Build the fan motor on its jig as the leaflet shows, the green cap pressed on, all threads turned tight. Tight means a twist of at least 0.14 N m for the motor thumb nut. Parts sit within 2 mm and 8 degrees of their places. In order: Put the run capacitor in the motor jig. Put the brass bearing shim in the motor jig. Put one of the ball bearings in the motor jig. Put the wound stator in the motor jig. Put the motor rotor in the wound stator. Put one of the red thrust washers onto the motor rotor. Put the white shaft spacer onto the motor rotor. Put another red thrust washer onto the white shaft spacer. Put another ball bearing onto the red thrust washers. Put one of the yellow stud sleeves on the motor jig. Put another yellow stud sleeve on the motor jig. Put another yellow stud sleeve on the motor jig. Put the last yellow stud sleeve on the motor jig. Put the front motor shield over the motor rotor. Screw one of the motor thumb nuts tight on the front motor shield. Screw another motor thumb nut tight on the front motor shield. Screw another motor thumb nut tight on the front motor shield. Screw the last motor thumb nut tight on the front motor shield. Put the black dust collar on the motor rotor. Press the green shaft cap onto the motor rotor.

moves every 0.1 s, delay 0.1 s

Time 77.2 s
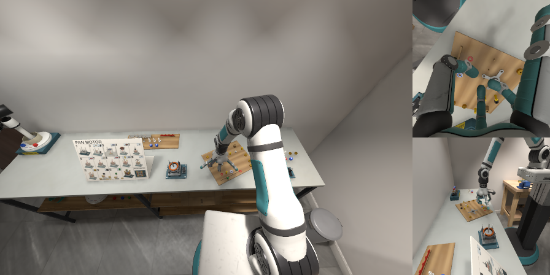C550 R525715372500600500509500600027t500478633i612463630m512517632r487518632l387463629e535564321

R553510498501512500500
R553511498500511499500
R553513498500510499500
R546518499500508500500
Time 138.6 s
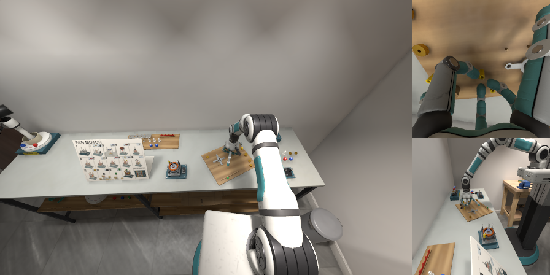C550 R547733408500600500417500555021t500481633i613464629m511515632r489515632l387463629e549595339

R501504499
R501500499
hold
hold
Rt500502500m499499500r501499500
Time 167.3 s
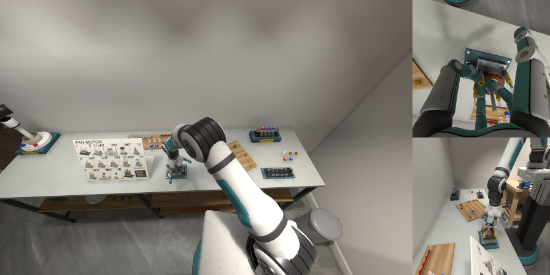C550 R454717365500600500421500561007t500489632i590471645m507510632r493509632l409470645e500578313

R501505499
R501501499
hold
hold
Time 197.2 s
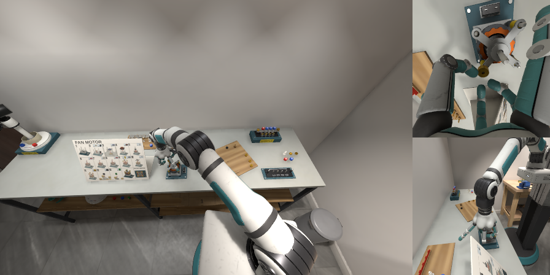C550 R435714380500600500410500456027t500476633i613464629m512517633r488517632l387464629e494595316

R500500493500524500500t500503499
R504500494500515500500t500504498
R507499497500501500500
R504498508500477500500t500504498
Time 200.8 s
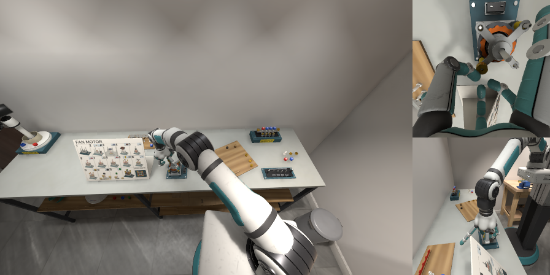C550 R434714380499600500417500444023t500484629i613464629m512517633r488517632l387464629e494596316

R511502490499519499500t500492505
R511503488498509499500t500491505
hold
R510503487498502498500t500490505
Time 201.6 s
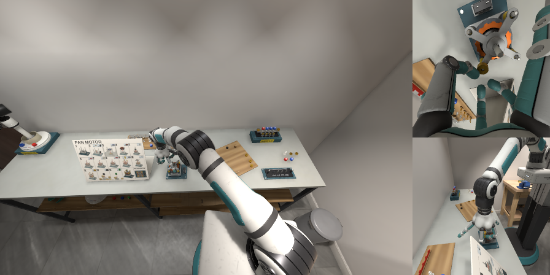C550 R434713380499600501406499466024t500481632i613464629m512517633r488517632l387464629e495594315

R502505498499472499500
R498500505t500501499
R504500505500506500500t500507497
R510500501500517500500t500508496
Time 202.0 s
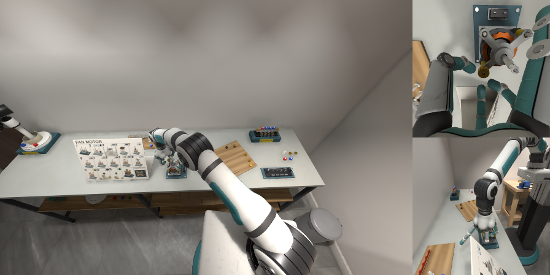C550 R434715382500600500423500437031t500471637i613464629m512517633r488517632l387464629e493599318

R511499495500521500500
R509500491500520500500
R506500492501513500500
hold
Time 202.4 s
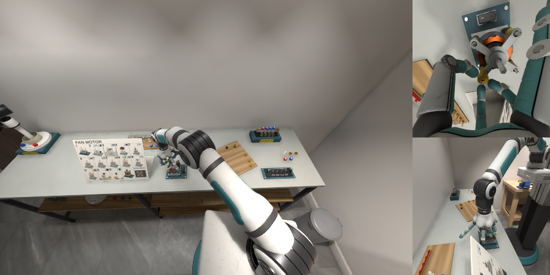C550 R437715380500600499408500460026t500478633i613464629m512517633r488517632l387464629e495595317

R501499498500501500500
hold
Rt500501500m500499500r500499500
R501498499t500504500m498496500r503496500
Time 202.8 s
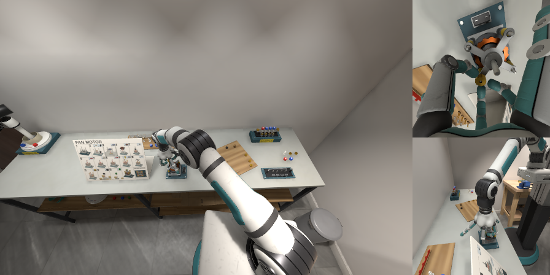C550 R438716379500600500407500464026t500479633i613464629m512517633r488517632l387464629e495594317

R501497499t500505500
Rt500505500m497496500r503496500
R501499499m497496500r503496500
Rt500499500m497496500r500499500
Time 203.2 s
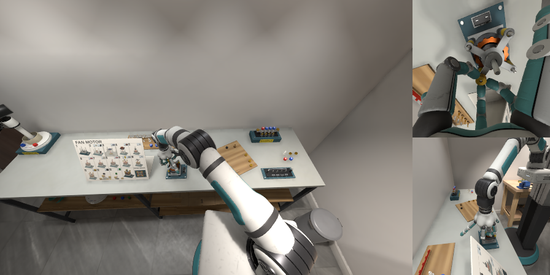C550 R438715380500600500407500464017t500483633i613464629m510513633r490513633l387464629e495594317

Rt500508494i498500502m496494495r504494495l501500501
Rt500517485i496501504m491488487r509488487l504501503
R502500499500501500500t500524477i494502505m487483479r513482480l507502506
R501499499500509500500t500523478i494502505
R501498499500520500500i494502505l506502505
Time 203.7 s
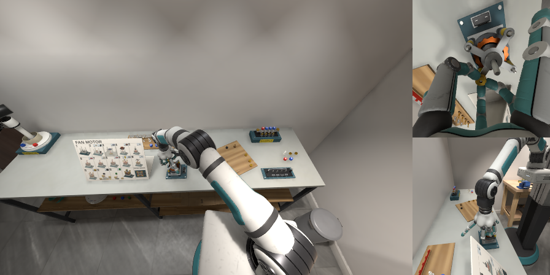C550 R438715380500600500406500466015t500484632i608465633m509512632r491512632l392465633e495594317

R501499498500526500500i494502505m487482481l506502505
R501499498500528500500i494502504l506502505
R501499498500528500500i494502504l506502504
R501499498500527500500i494502504l504501503
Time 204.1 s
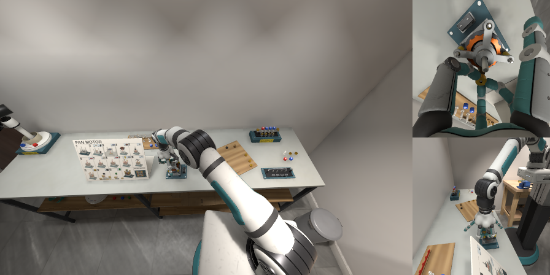C550 R438715379500600500400500504015t500484632i601467639m509512632r491513632l398467638e495595317

R501499498500518500500i493502504
Ri493502504l503501501
Rl500499500
Ri495502502l500500499
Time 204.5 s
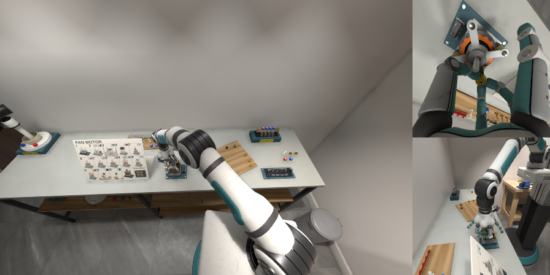C550 R438715379500600499403500525015t500484632i593470643m509512632r491513632l402468641e495595317

Rm487482480l502501501
Ri497501501l502501501
Rl505502503
Rt500516487m491488488r508487489l503501501
Rt500504498m497497498r502497498l499500500
Rt500499500m500500501r500501500l497499498
Rm501501500
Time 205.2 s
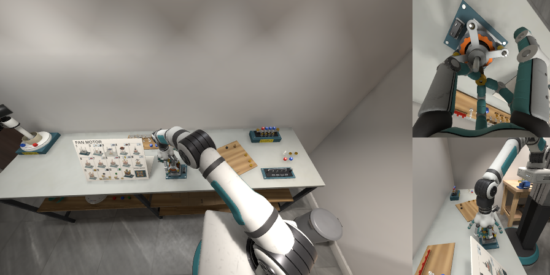C550 R438715379500600499403500525015t500484633i590471645m509512632r491513632l404469642e495595317

Rt500499500r500501500
Rt500499499m501501499r500501499
Rt500497499m502503499r498502499
Rt500497499r498502499
R501498499m502502500r498502500
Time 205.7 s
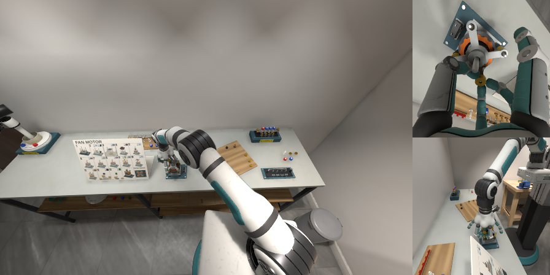C550 R438716379500600499403501525020t500481632i590471645m510514632r490515632l403469641e495595317

Rr499501500
Ri503499499l498499499
Rt500500501i513496493r500500501l491497494
Ri516495491l489496492
Ri515495490m500501501l489496491
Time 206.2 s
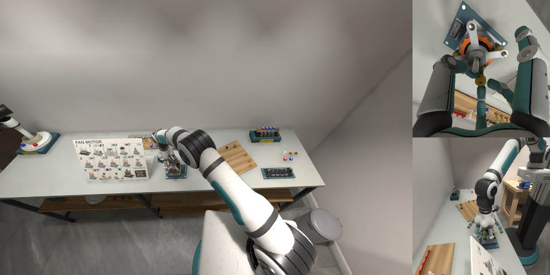C550 R438715379500600499403501525024t500479632i593470643m512516632r488516632l400468640e495595317

Ri511496491l492497493
R501499499501495500500i508497493
R501499499501480501500l497499497
R501498498500466501500
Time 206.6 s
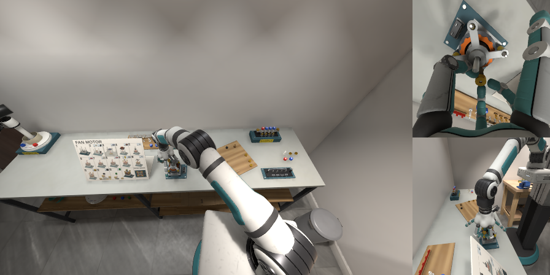C550 R438715379500600500402500522025t500479633i609464632m512516633r488517633l389464631e495594317

R501498499500460500500i501500499
R501499499500464500500l499500499
R501499499500479500500
hold
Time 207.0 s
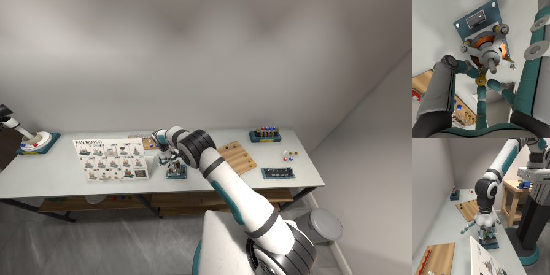C550 R438715379500600500405500470025t500479633i612464630m512516633r488517633l388463629e495594317

hold
R501498498t500501500m500499500r500499500
R501498498500500500500t500504500m497496500r502496500
Rt500505500r503496500
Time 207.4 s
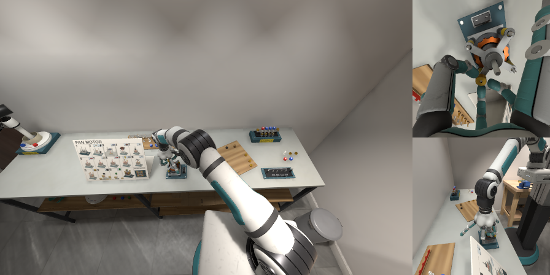C550 R438715379500600500407500464025t500479633i612464629m512516633r488516633l387463629e495594317

R501499499t500505500m497496500r503496500
Rt500500499m497495500r503496500
Rt500505497m497496497r502496497l500500501
Rt500514488i496501504m492489489r508489489l502501502
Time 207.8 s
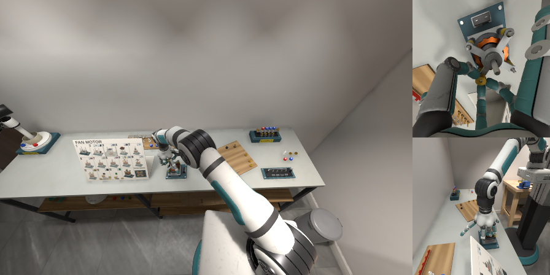C550 R438715379500600500407500464017t500482633i612464629m509513634r491513634l387463629e495594317

R502500499500502500500t500522480i494502505m488484481r512484481l505502505
R501499499500512500500t500524478i494502505m487482480r513482480l506502505
R501498499500522500500t500523479i494502505r513482481l506502505
R501498498500526500500i494502505r512482481l506502505
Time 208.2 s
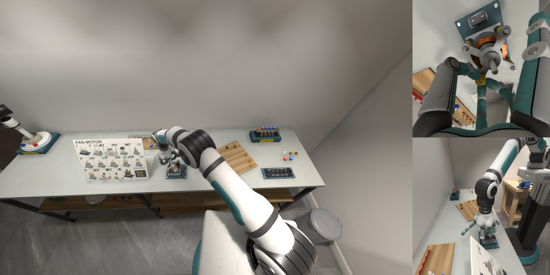C550 R438715379500600500403500475015t500484632i607465634m509512632r492513632l392465633e495594317

R501499498500527500500i494502505l506502505
R501499498500528500500i494502504r511481481l506502504
R501499498500526500500i495502503l506502504
R501499498500516500500i496501502l507502504
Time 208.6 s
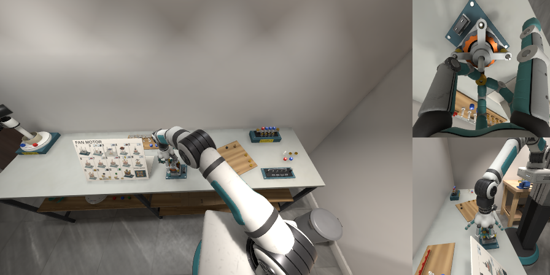C550 R438715379500600499401500516015t500484632i600468640m510512633r492513632l399467639e495594317

R501499498500506500500i495502503l507502504
Ri494502503m485483480l507502504
Rl507502504
hold
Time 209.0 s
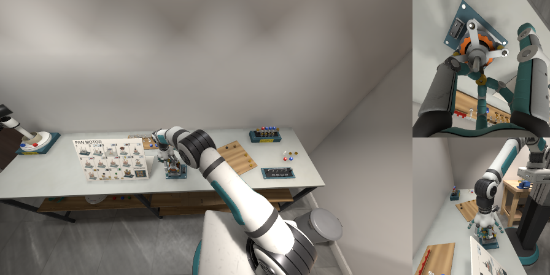C550 R438715380500600499403500525015t500484632i594470643m510511633r493513632l406470643e495595317

Ri496501502r510480481
hold
Rt500514489i499500501m491490490r506488490
Rt500501499i502500499m499499499r501499499l499500500
Rt500499500m501500500r500501500
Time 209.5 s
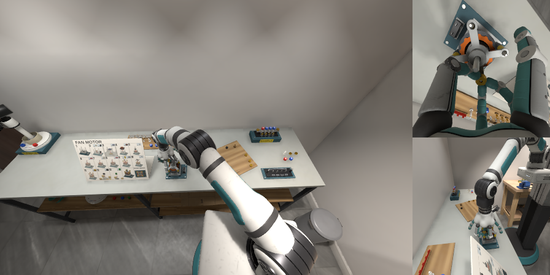C550 R438715380500600499403500525015t500484632i590471645m510511633r493513632l410471645e495595317

Rm501501500
Rt500499500r499501500
Rt500499500m501501500
Rt500496500m502503500r498503500
Rt500496499r498503499
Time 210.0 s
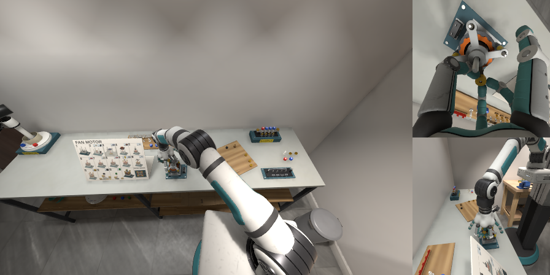C550 R438715379500600499403500525019t500482633i592471644m511513633r491515633l409471645e495595317

hold
Rr499501500
hold
hold
R501498499501483500500t500500501
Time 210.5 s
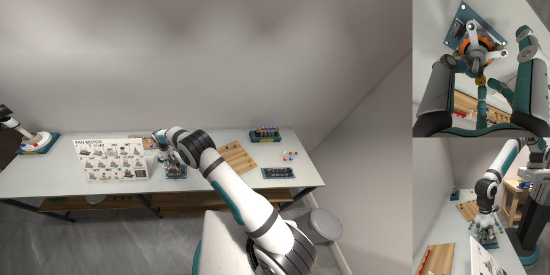C550 R438716379500600499403500525026t500478632i592471644m513515633r489518632l409471645e495595317

R501498499501465500500t500501501
R501498499500459500500i509497495m500501500l491497494
R501499499500462500500i514495491r499499500l486495490
R501499499500476500500t500501500i514495490l486495491
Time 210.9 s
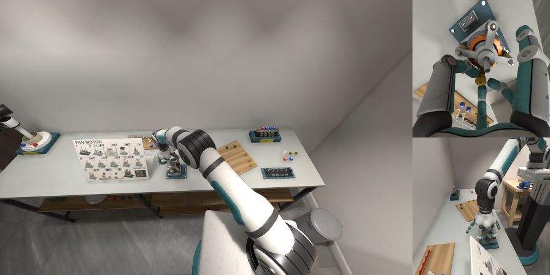C550 R438715380500600500401500485025t500479633i594470643m513516633r489518632l408470644e495594317

Ri512496491m499501500l488496491
Ri508497493l490497492
Ri506498495
Rt500502500m499498500r500498500
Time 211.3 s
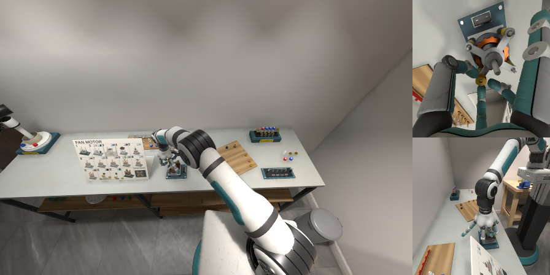C550 R438715380501600500407500464025t500480633i610464631m512517633r488517632l392465634e495595317

Rt500505500m497495500r502496500l495498496
R501498498
Rt500505500m497495499r503496500
R501499499t500499499m498497499r503496500
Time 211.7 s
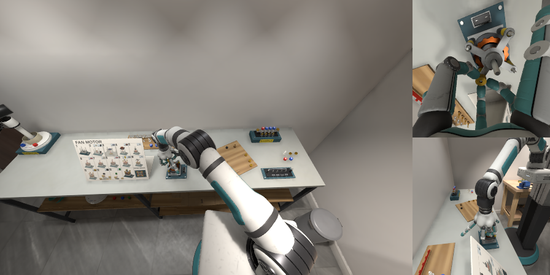C550 R438715379501600500407501464019t500483633i613464629m510514633r489514633l389464631e495594317

Rt500505496i499500501m497496496r503497497
Rt500515488i496501503m492489489r507490490l504502504
Rt500523480i494502505m487483482r511484482l506502505
R501498499500501501500t500524478i494502505m487482480r512483481l506502505
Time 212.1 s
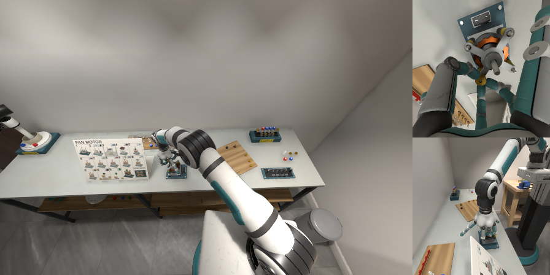C550 R438716380501600500407501464015t500484632i612464630m509512632r491512632l388463630e495594317

R501498499500511501500i494502505m487481480r513482481l506502505
R501498498500522500500i494502505l506502505
R501498498500527500500i494502505m486481480r512481481l506502505
R501498497500528500500i494502504m484481480r510481481l506502504
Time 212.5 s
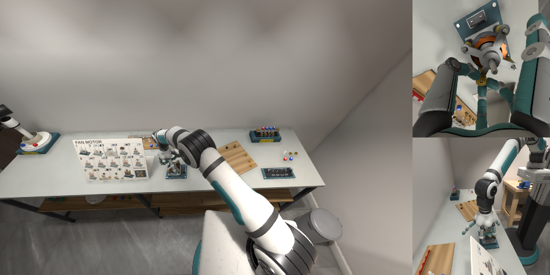C550 R438715380500600500402500480015t500485633i604466636m510512633r493514632l395466636e495594317

R501498497500528500500i494502504l506502504
R501499497500526500500m484482479r510480480l506502504
R501499497500517500500i495502503l506502504
hold
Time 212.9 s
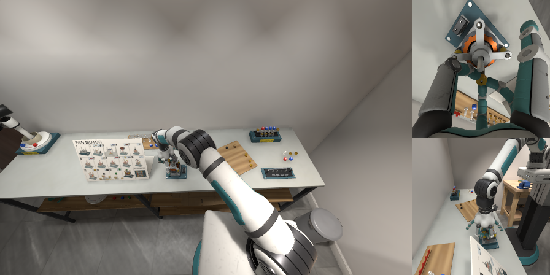C550 R438715379500600500402500519015t500485633i598468641m511512633r493514632l402468641e495594317

hold
R501499499500500500500i497501502m483482479r509480480
hold
hold
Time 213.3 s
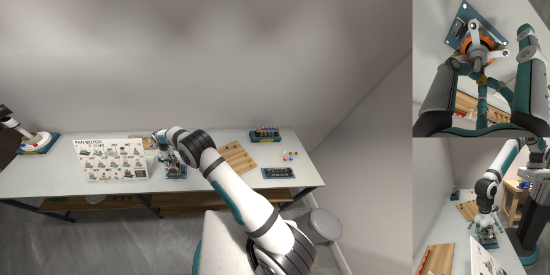C550 R438715380500600500403500524015t500485633i594470643m511512633r493514632l406470644e495595317

hold
Rt500520481i500500499m485484483r508482483
Rt500509493i501500500m493493494r503492494
Rt500499500i501500500m500499500r500500501
Rm500501500r500501500
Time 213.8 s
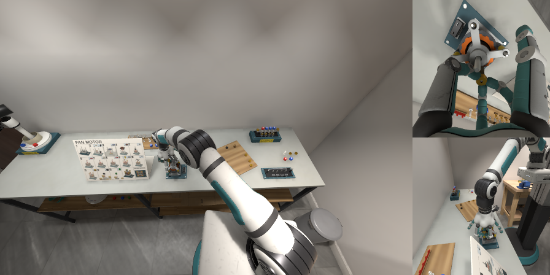C550 R438715380500600500403500524015t500484633i594470644m511511633r493514632l407470644e495595317

Rt500499500m500501500r499501500
Rt500499500i499500500m500501500
Rt500498500m501502500r498502500
Rt500496499m502504499r497503499
hold
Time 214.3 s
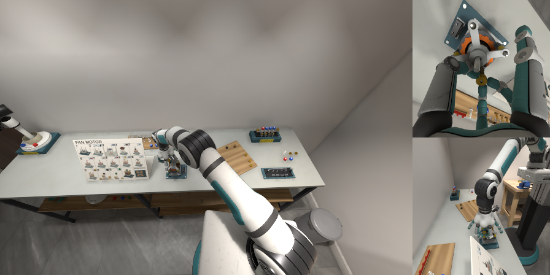C550 R438716380500600500403500524020t500481633i592470644m512513633r492516633l407470644e495595317

Rt500498500i507498496r498501500l494498496
Ri512496492m499501500r498500501l489496493
Rt500501500i515495490r498499501l486495490
Ri513496490l487496490
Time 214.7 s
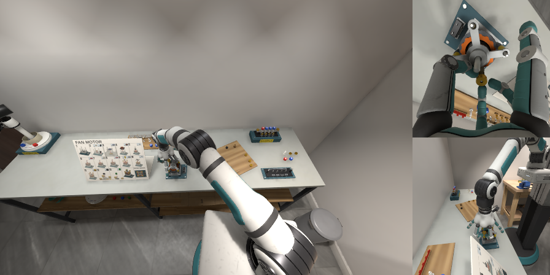C550 R438716380500600500403500525026t500479633i600468640m513516632r489517632l399467639e495595317

Ri509497492l491497492
Ri506498495l493498494
R501497498t500499500m500501500r499501500l496499496
R503485498500501500500t500497500i502499498m501502500r498502500l496499496
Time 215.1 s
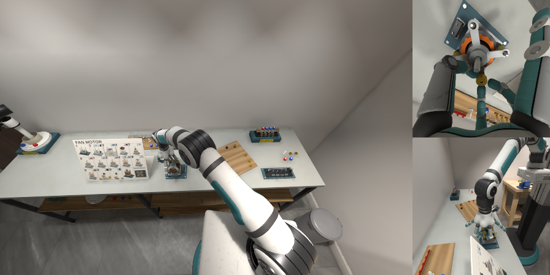C550 R438715380500600500403500525025t500480632i611464631m513516633r488517633l390464632e495595317

R507469498
R521463500r499501500l498499498
R537468502500499500500
R548480503500498500500i501500499
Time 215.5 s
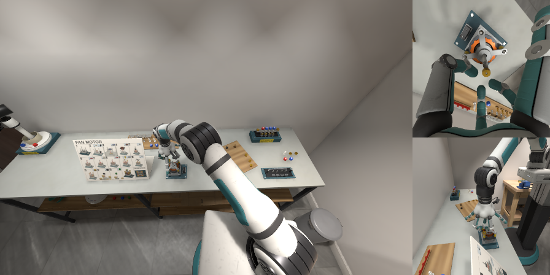C550 R444704380500600500403500525030t500477633i612464630m513518633r487519633l391464632e499585316

R553492504500497500500l496499496
R554501504500497500500
R554506504500497500500
R554508503500497500500l497499497
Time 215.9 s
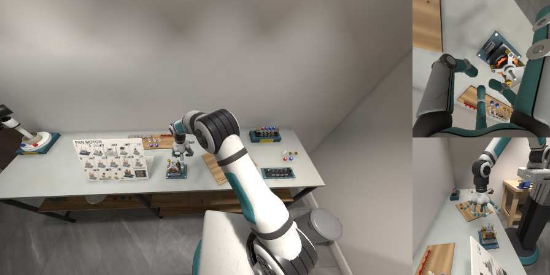C550 R466701382500600500402500521030t500477632i613464629m513518633r487519633l390464632e509573317

R554508503500497499500
R554508504500496499500
R554508504500496500500
R554508504500497500500l496499496
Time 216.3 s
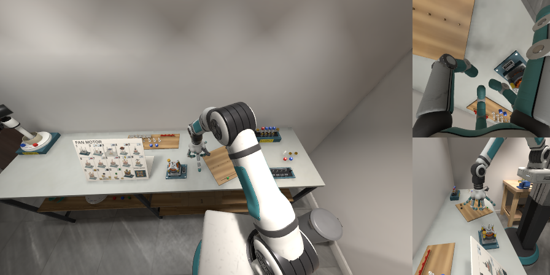C550 R490706385500600500401500516030t500477632i613464629m514518633r487519633l390464632e519570320

R554508504500496499500
R554509503500496499500
R554509503500496500500
R554508504501496500500
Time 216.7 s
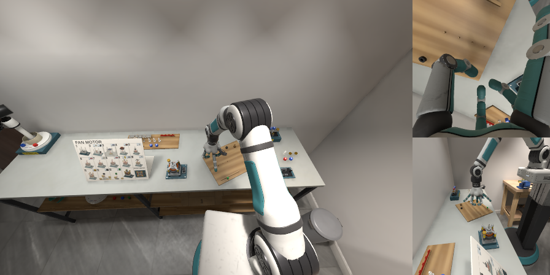C550 R513710387500600499401500510030t500477632i613464629m514518633r487519633l389464631e530569323

R554508504500496499500
R553508504500497499500
R553508504500497500500
R554508503500497500500
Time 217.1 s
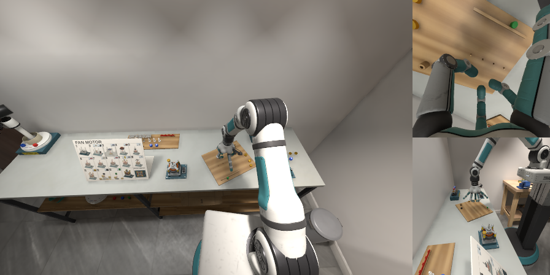C550 R539714389500600499400500504030t500477632i613464629m514518633r487519633l389464631e545570328

R554509504501497499500
R554509504501497499500
R554508503500497500500
R554509503500497500500
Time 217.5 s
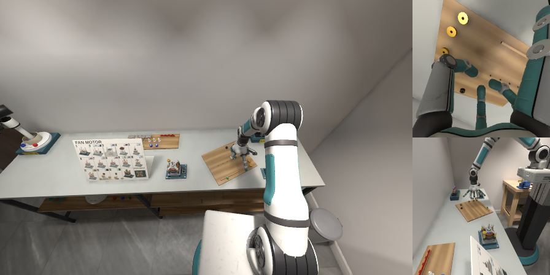C550 R559718391500600500400500500030t500477632i613464629m514518633r487519633l389464631e554573330

R553511504500497499500
R544517503
R533524502501499500500
R519524501
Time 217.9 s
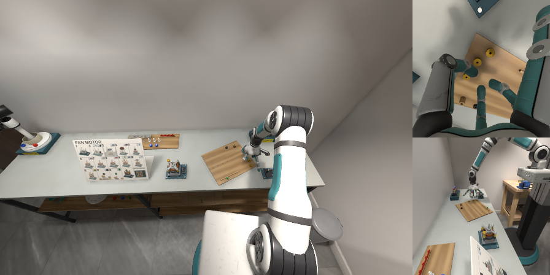C550 R579725393500600499400500496030t500477632i613464629m514518633r487519633l389464631e566580332

R507518500
R501509499500500499500
hold
hold
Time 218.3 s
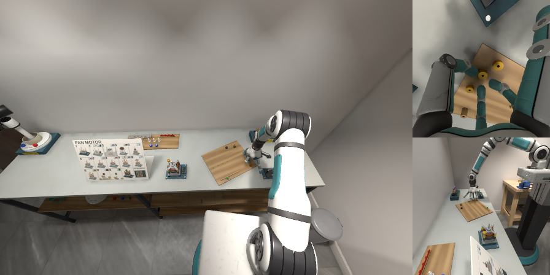C550 R583732393500600499400500496030t500477632i613464629m514518633r487519633l389464631e569587334

hold
hold
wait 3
R498508499
R496515498
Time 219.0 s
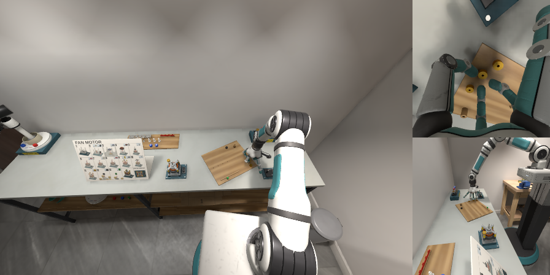C550 R583732393500600500400500496030t500477632i613464629m514518633r487519633l389464631e569587334

R497515498
R499509499
R500504498
R500500499
